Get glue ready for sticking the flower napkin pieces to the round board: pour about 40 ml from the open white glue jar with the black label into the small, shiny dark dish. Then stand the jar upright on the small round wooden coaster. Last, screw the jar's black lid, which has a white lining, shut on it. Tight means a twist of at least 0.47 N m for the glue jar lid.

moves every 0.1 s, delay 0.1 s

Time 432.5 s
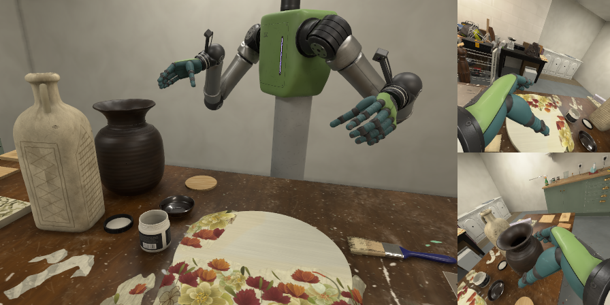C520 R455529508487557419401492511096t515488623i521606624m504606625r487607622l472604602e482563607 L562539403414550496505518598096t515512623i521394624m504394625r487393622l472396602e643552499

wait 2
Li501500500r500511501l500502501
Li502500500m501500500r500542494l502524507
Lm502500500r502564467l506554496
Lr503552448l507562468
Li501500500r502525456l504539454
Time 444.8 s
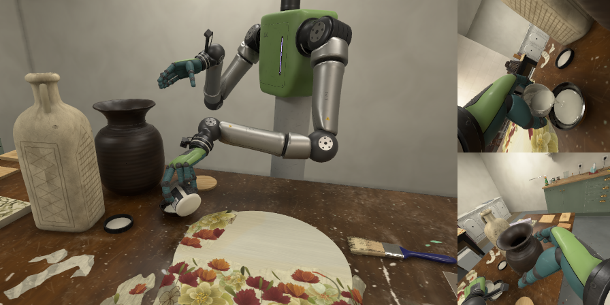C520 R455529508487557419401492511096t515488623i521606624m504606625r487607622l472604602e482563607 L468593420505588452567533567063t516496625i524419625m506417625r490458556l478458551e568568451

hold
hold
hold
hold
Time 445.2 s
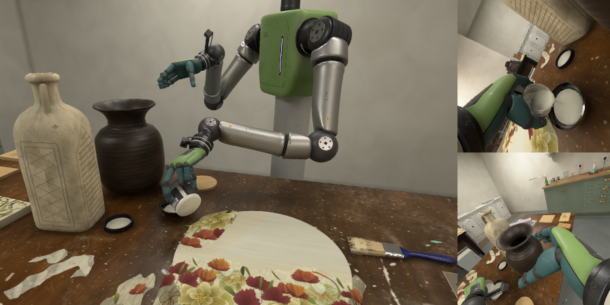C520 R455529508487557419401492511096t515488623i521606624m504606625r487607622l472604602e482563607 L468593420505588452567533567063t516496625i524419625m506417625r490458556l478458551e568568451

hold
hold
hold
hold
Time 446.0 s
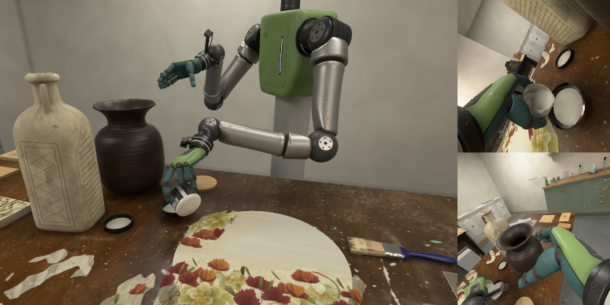C520 R455529508487557419401492511096t515488623i521606624m504606625r487607622l472604602e482563607 L468593420505588452567533567063t516496625i524419625m506417625r490458556l478458551e568568451

L502499499505500504500
L503497497510500508500
L503495496513500511500
L502494496514500511500
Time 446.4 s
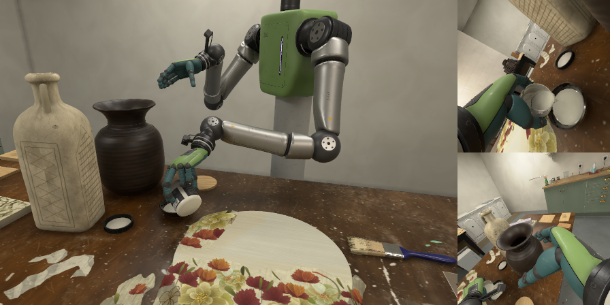C520 R455529508487557419401492511096t515488623i521606624m504606625r487607622l472604602e482563607 L469592420500591459565531569063t516496625i524419625m506417625r490458556l478458551e571568451

L503495497513500510500
L503495497512500509500
L501497498508500506500
hold
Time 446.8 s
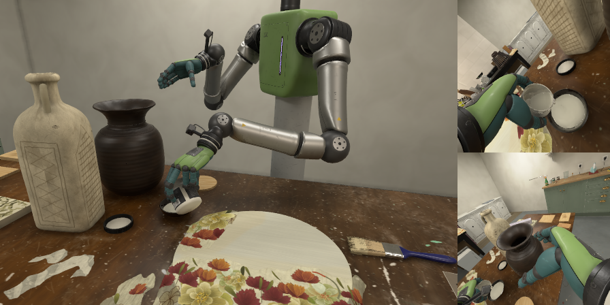C520 R455529508487557419401492511096t515488623i521606624m504606625r487607622l472604602e482563607 L469590419485596477561527574063t516496625i524419625m506417625r490458556l478458551e576568450

hold
hold
hold
hold
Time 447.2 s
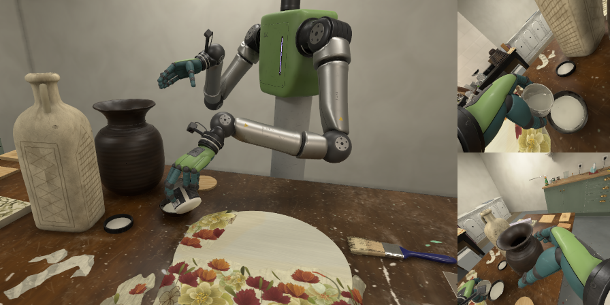C520 R455529508487557419401492511096t515488623i521606624m504606625r487607622l472604602e482563607 L469590419483597480560526575063t516496625i524419625m506417625r490458556l478458551e577568450

hold
hold
hold
hold
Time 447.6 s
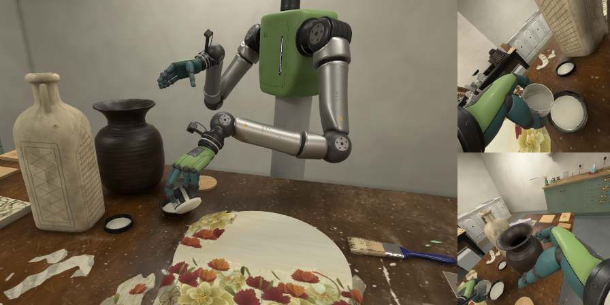C520 R455529508487557419401492511096t515488623i521606624m504606625r487607622l472604602e482563607 L469590419483596480560526575063t516496625i524419625m506417625r490458556l478458551e577568450

hold
L501498500505499505500e507498497
L502497499511499509500e512498497
L503497498514500511500
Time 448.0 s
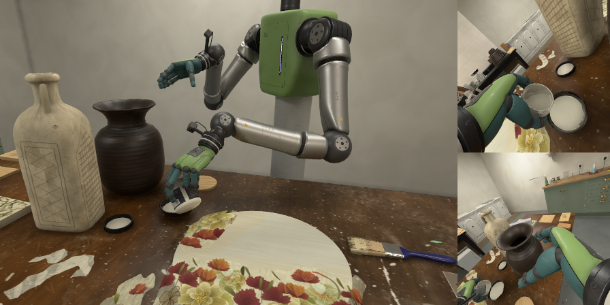C520 R455529508487557419401492511096t515488623i521606624m504606625r487607622l472604602e482563607 L469590419481597482559526576063t516496625i524419625m506417625r490458556l478458551e578567449

L502498498515500512500
L501499498516499513500
L501500499517499513500
L501502500518500514500
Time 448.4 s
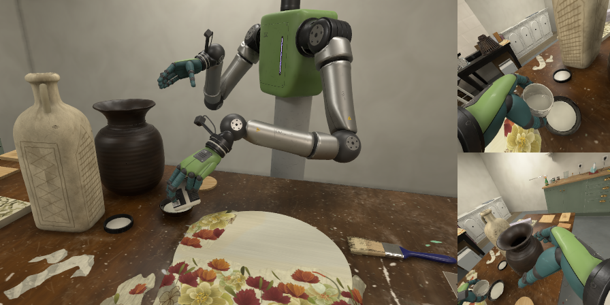C520 R455529508487557419401492511096t515488623i521606624m504606625r487607622l472604602e482563607 L469589419464593503555519581063t516496625i524419625m506417625r490458556l478458551e584567449

L500502501517500514500
L500500502516500513500
L500498507515501511500
L503496524511503508500
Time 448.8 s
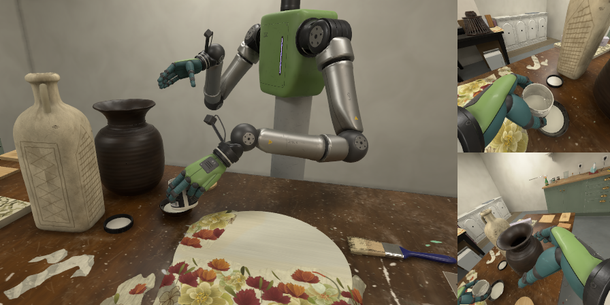C520 R455529508487557419401492511096t515488623i521606624m504606625r487607622l472604602e482563607 L468589421446580526553508585063t516496625i524419625m506417625r490458556l478458551e590568451

L506493543507504505500
L508495552504505503500
L508499553503505502500
L508502553503505502500
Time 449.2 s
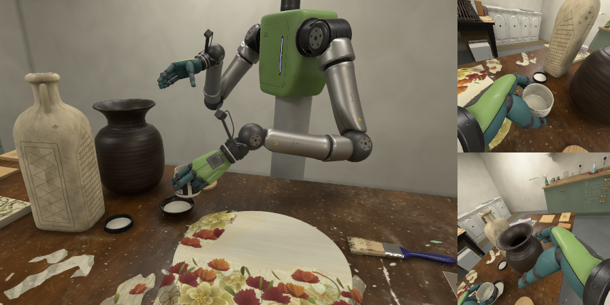C520 R455529508487557419401492511096t515488623i521606624m504606625r487607622l472604602e482563607 L470587437442572538557503582063t516496625i524419625m506417625r490458556l478458551e596570457

L508502553503505502500e513507525
L507502549503504502500e511506524
L506503545503503502500e509505524
L505504540503503501500e508505523
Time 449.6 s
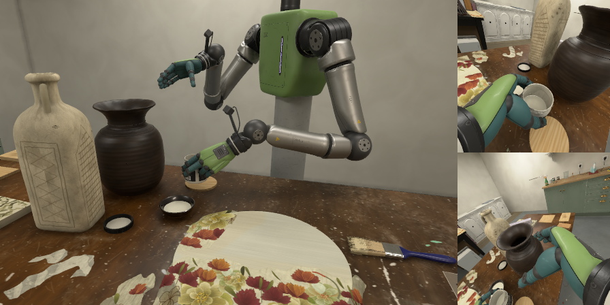C520 R455529508487557419401492511096t515488623i521606624m504606625r487607622l472604602e482563607 L474588459442568545562501578063t516496625i524419625m506417625r490458556l478458551e601573468

L504506534502503501500
L503510525
L502511516
L501508508
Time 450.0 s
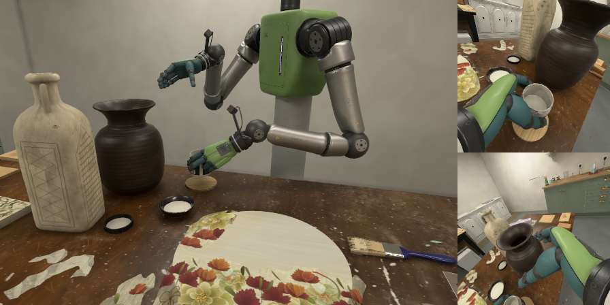C520 R455529508487557419401492511096t515488623i521606624m504606625r487607622l472604602e482563607 L475591474443566549565500576063t516496625i524419625m506417625r490458556l478458551e604575478

hold
hold
hold
hold
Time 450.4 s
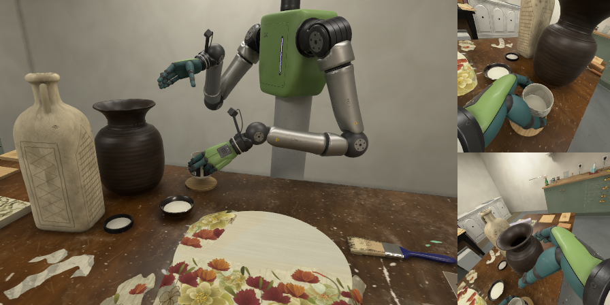C520 R455529508487557419401492511096t515488623i521606624m504606625r487607622l472604602e482563607 L476593476443566549565500576063t516496625i524419625m506417625r490458556l478458551e604575480

hold
hold
hold
hold
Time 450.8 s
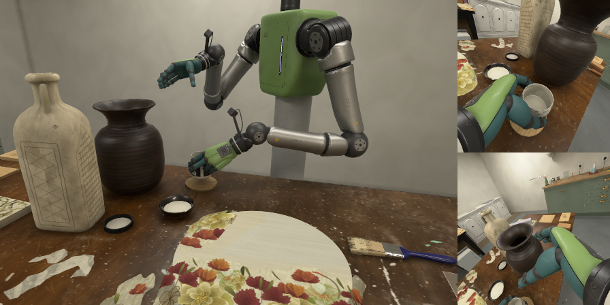C520 R455529508487557419401492511096t515488623i521606624m504606625r487607622l472604602e482563607 L476593476443566549565500576063t516496625i524419625m506417625r490458556l478458551e604575480

hold
hold
L500506499
L500513498
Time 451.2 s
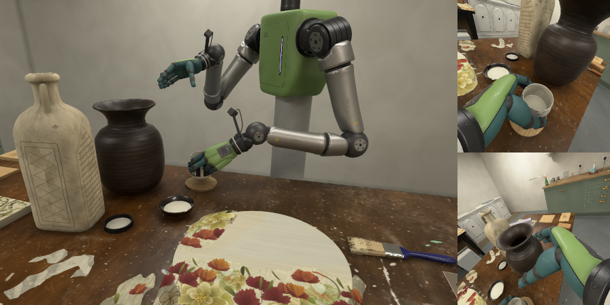C520 R455529508487557419401492511096t515488623i521606624m504606625r487607622l472604602e482563607 L476593476443566549565500576063t516496625i524419625m506417625r490458556l478458551e604575480

L500514498
L501509498
L501505499
hold
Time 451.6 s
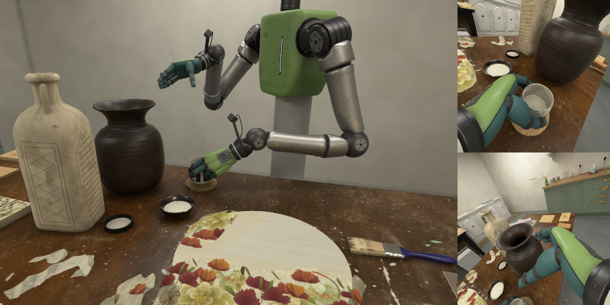C520 R455529508487557419401492511096t515488623i521606624m504606625r487607622l472604602e482563607 L476598475443566549565500576063t516496625i524419625m506417625r490458556l478458551e605575479

hold
hold
hold
hold
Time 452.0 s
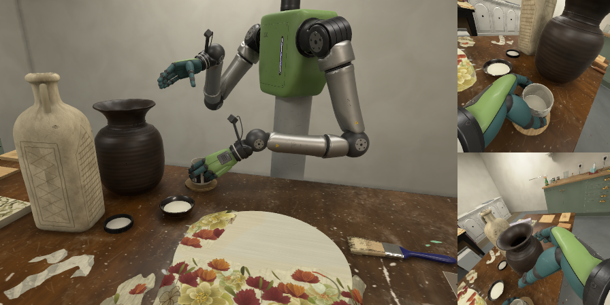C520 R455529508487557419401492511096t515488623i521606624m504606625r487607622l472604602e482563607 L476599475443566549565500576063t516496625i524419625m506417625r490458556l478458551e605575480

L500501500
L500503500
L500505500
L500505500
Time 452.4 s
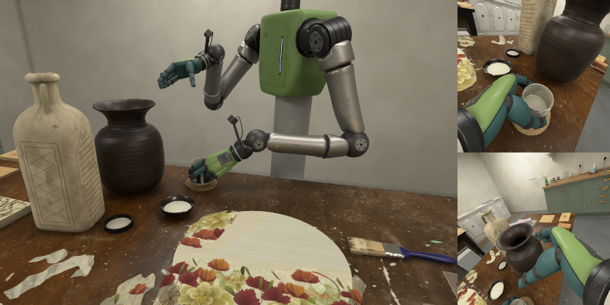C520 R455529508487557419401492511096t515488623i521606624m504606625r487607622l472604602e482563607 L476599475443566549565500576063t516496625i524419625m506417625r490458556l478458551e605575480

L500500500
L500499500
hold
hold
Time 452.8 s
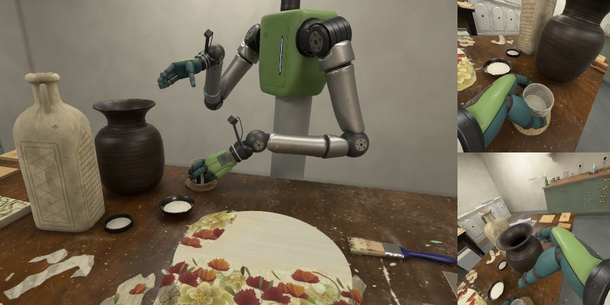C520 R455529508487557419401492511096t515488623i521606624m504606625r487607622l472604602e482563607 L476600475443566549565500576063t516496625i524419625m506417625r490458556l478458551e605575480

hold
hold
hold
hold
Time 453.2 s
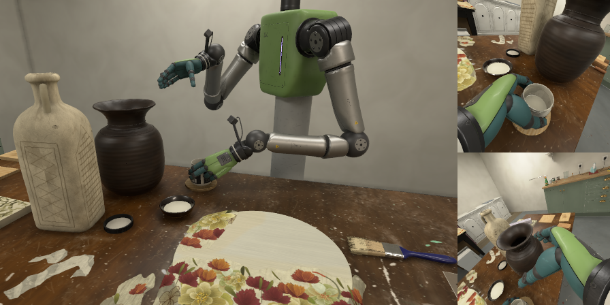C520 R455529508487557419401492511096t515488623i521606624m504606625r487607622l472604602e482563607 L476599475443566549565500576063t516496625i524419625m506417625r490458556l478458551e605575480

hold
hold
Lt500477499i499511499m500511498r500499500
Lt500495500i500503500m500503500r500499500
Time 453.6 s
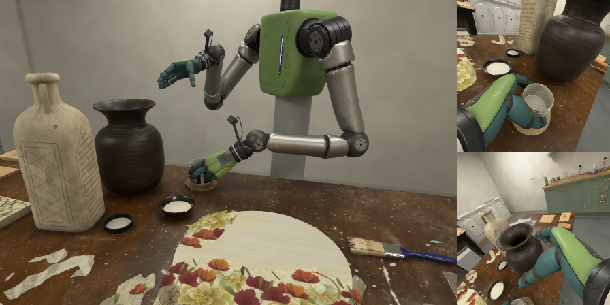C520 R455529508487557419401492511096t515488623i521606624m504606625r487607622l472604602e482563607 L476599475443566549565500576063t516496625i524419625m506417625r490458556l478458551e605575480

Lt500501500i500499500m500499500r500501500
Lt500501500i500498500m500499500r500501500
Lt500501500i500498500m500498500
Lt500501500i500498500m500498500
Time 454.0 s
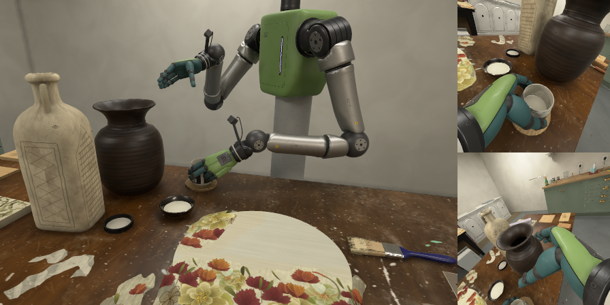C520 R455529508487557419401492511096t515488623i521606624m504606625r487607622l472604602e482563607 L476599475443566549565500576067t516499624i524417625m506416625r490458556l478458551e605575480

Lt500506500i500491500m500490500r500501502l500501501
Lt500511499i499487500m500485500r500501506l501503503
Lt500509499i499488500m500487500l500501504
Lt500503500i499491500l501501503
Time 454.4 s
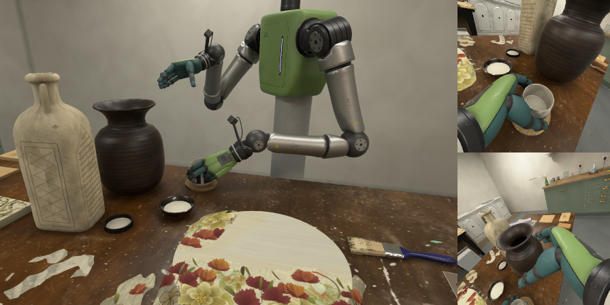C520 R455529508487557419401492511096t515488623i521606624m504606625r487607622l472604602e482563607 L476599475443566549565500576082t515505624i524409626m507407625r490459558l478459552e605575480

Lt500498501r500500502l500499504
Li500498500r500500502l501501504
L502499499r500500502l501501504
L508495494r500500502
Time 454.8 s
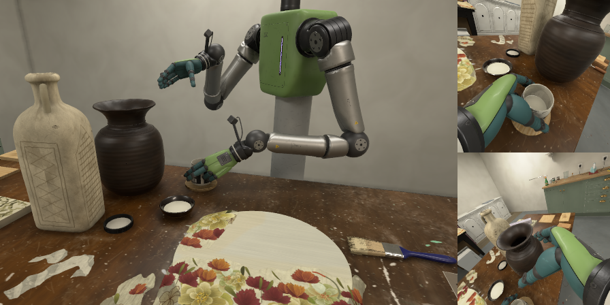C520 R455529508487557419401492511096t515488623i521606624m504606625r487607622l472604602e482563607 L476599475443566549565500576093t515508624i523400626m507400625r490460563l478460557e605575480

L514490486499500499500r500500502
L519486475498501496500r500500502
L517484464497501494500
L506486452497499493500
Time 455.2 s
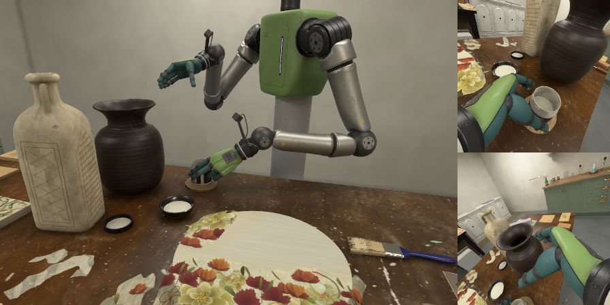C520 R455529508487557419401492511096t515488623i521606624m504606625r487607622l472604602e482563607 L481596469445568548565500576092t515507625i524400626m507400625r490460565l479461559e609572474

L492488445496495493500
L477492445496491493500
L467496449496489495500
L460499453496487496500e449508491
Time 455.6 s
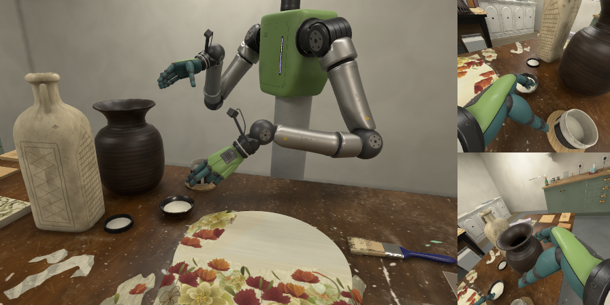C520 R455529508487557419401492511096t515488623i521606624m504606625r487607622l472604602e482563607 L479591447449576541560497580092t515507625i524400626m507400625r490460566l479461559e603569460

L455502457497485497500
L452504462497483497500
L450506466497482497500
L451508472497481498500
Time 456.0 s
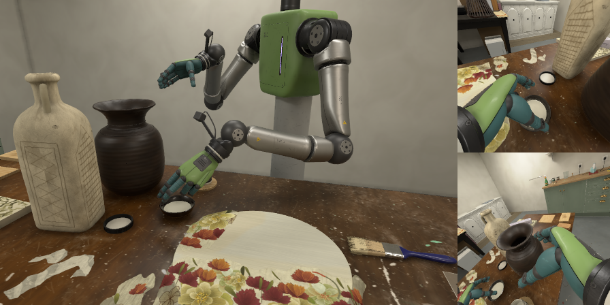C520 R455529508486557419401492511096t515488623i521606624m504606625r487607622l472604602e482563607 L460591427446580526541498591092t515507625i524400626m507400625r490460566l479461559e579572458

L454510478498481499500e440496516
L460511485498482499500e450491510
L468512490498484499500e461488501
L476513495499489499500e473488495
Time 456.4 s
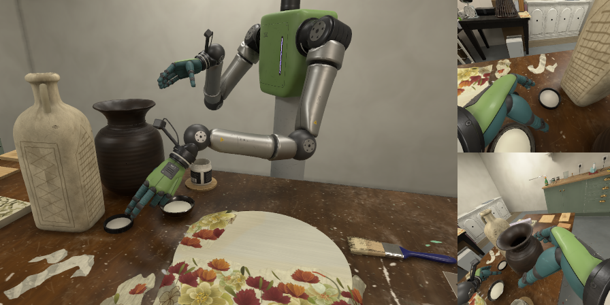C520 R455529508486557419401492511096t515488623i521606624m504606625r487607622l472604602e482563607 L441595416443581510515499599092t515507625i524400626m507400625r490460566l479461559e554571463

L483512498500494500500e483490494
L491507499e492495496
hold
hold
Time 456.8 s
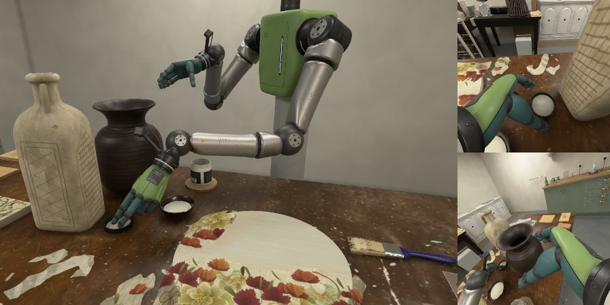C520 R455529508487557419401492511096t515488623i521606624m504606625r487607622l472604602e482563607 L433599414442582503504499600092t515507625i524400626m507400625r490460566l479461559e545566461

hold
Lm500502500
Lt500502499i497498499m499522496
Lt500503499i494496499m498542481
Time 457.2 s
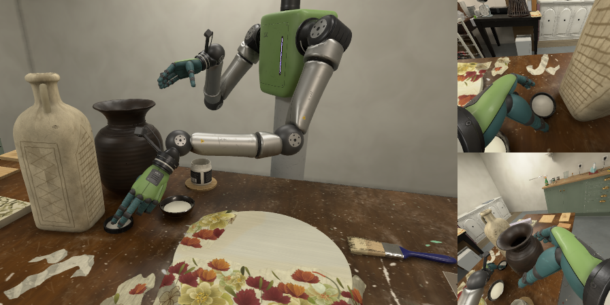C520 R455529508487557419401492511096t515488623i521606624m504606625r487607622l472604602e482563607 L434599414442582503504500600092t515507625i524400626m507400625r490460566l479461559e546567461

Lt500505498i493495498m499550460
Li495497499m501534456
Lm501515468
Lt500501500m501503486
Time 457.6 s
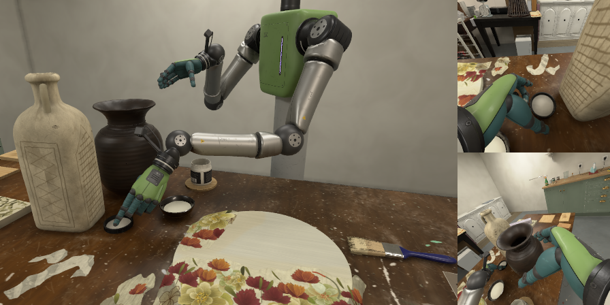C520 R455529508487557419401492511096t515488623i521606624m504606625r487607622l472604602e482563607 L434599414442582503504500600071t515511623i517397625m505453589r490460566l479461559e546567461

hold
hold
hold
L494508498t500493501i500501500
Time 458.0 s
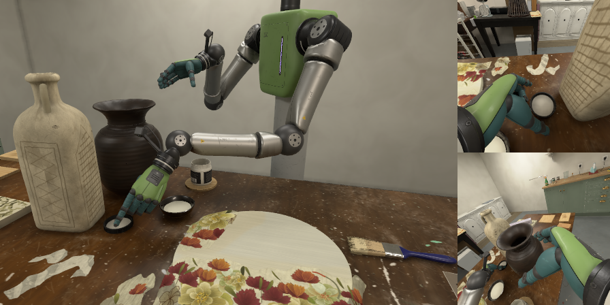C520 R455529508487557419401492511096t515488623i521606624m504606625r487607622l472604602e482563607 L434599414442582503504500600072t515512623i516395624m506456575r490460566l479461559e546567461

L488516497499500499500t500490501i499507501e488492496
L486518497t499494502i499504501m500500499e487489491
L488516495t500483502i500515504m500500498r500500498l500500499
L490513496t500496500i500505501m500500499r501500500l500500501
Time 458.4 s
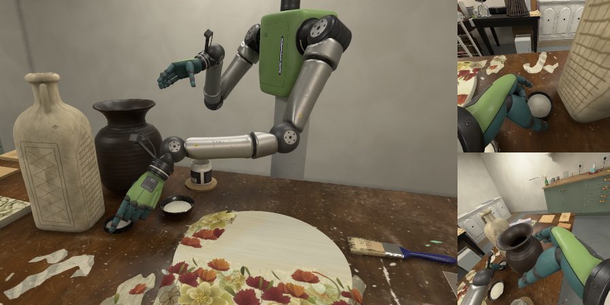C520 R455529508487557419401492511096t515488623i521606624m504606625r487607622l472604602e482563607 L429605413443582502504500600061t515504624i515400625m506456575r490460566l479461559e541564460

L492510498t500487501i500515502m500500498r500500498l500500499
L496506499t500480499i501521500m500500497r500500497l501500497
Lt500475499i501524499l501500497
Lt499488500i500512500m500500497r500500497l501499497
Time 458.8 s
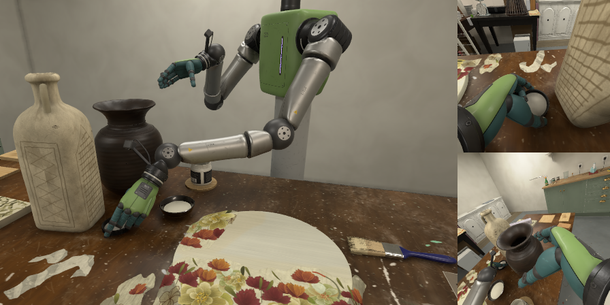C520 R455529508487557419401492511096t515488623i521606624m504606625r487607622l472604602e482563607 L426607411443582502504501600046t517494626i516411627m506456572r490460564l479461558e537561460

L501506501t498499500i500502500m500500497r500500497l501500497
Li500503500m500500497
Lt498488499i500514500m500500497r500500497l500500498
Lt499475497i501527498m500500497r500499498l500499498
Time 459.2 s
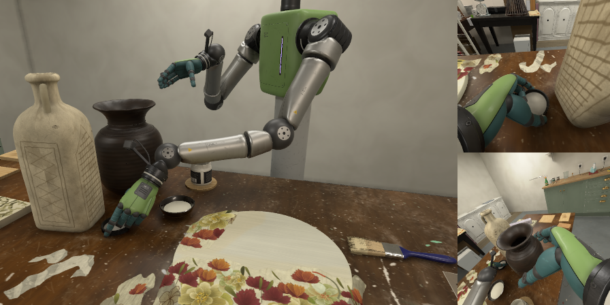C520 R455529508487557419401492511096t515488623i521606624m504606625r487607622l472604602e482563607 L426608411442582502504501600045t518493626i516411627m506456568r490460560l480461554e537561460

Lt499474497i501528498m500500497r500499498
Lt498473496i501531496m500500497
Lt498473496m500499498r499499498l500499499
Lm500499498
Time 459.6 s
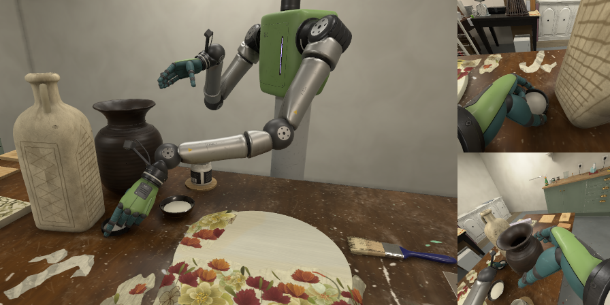C520 R455529508487557419401492511096t515488623i521606624m504606625r487607622l472604602e483563607 L426608411442582502504501600042t518491625i516412627m506456565r491459558l479460553e537561460

Ll500499499
hold
Li502531496r500498499l500499499
Rr500499500
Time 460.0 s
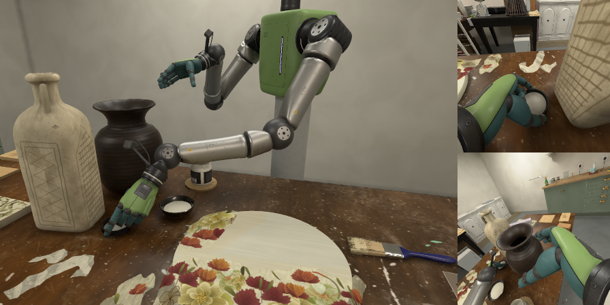C520 R455529508487557419401492511096t515488623i521606624m504606625r487607622l472604602e483563607 L426608411442582502504501600042t517491625i516412627m506455563r490459557l478459552e537561460

Ri501500500m501500500r500480501l501492504
Ri502500500m502500500r501448487l503463506
Rr502437457l507439486
Ri502500500r502457447l506445457
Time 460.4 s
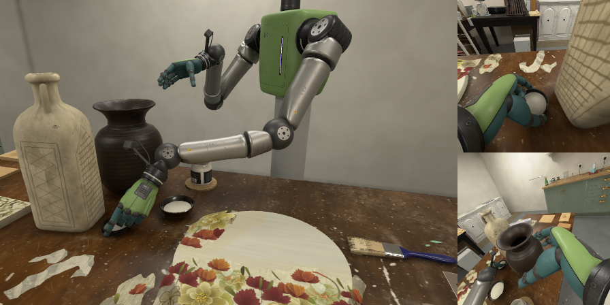C520 R455529508487557419401492511096t515488623i522605624m505606625r488583622l473592608e482563607 L426608411442582502504501600042t518491625i516412627m506455563r490457556l478458551e537561460

Rr502485460l504473453
Rr501498486l501496471
Rr500500498l500501491
Rt500502501i500494501m500497500r500500497l501500497 L501503501
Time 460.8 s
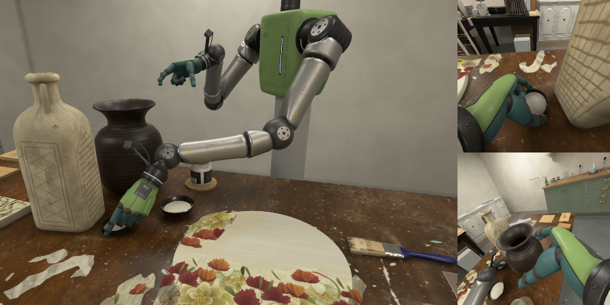C520 R455529508487557419401492511096t515488623i524605624m506606625r490540569l478539563e483563607 L426608411442582502504501600042t518491625i517412627m506455563r490457556l478458551e537561460

R499500499501496498500t500505501i500492501m500495500 L503495503500501500500
R499499497502493496500i500493501l500500499 L506485505500502503500
R498497493503490494500t500506501m500495500 L510473507498505510500
R499495487504487492500t500505500i500499500m500495500 L514469510496509517500t503472496i501530496
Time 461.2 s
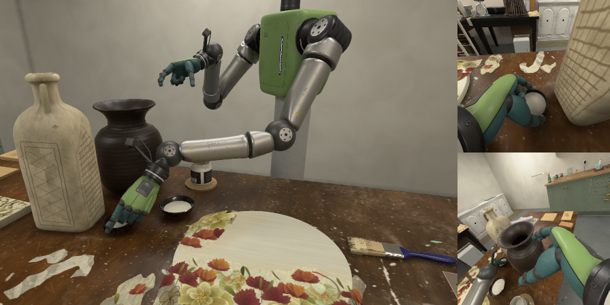C520 R455529507492559419400495506093t515492624i524598625m506602625r490540567l479539560e481562608 L427605412441581503505501600042t514491625i516413627m506455563r490457556l478458551e540563459

R501491479504484490500t500502501i500501500m501500500 L517465515495512523500e552517494
R503485472504482489500t500508501i500496500m500497500r500500499l500500499 L520461519494513527500e555515497
R505478468503481488500t500501500i500499500m500498500l501500500 L523459522494514529500
R507473467501480487500t500506500i500498500m500496500l500500499 L524458525494514529500
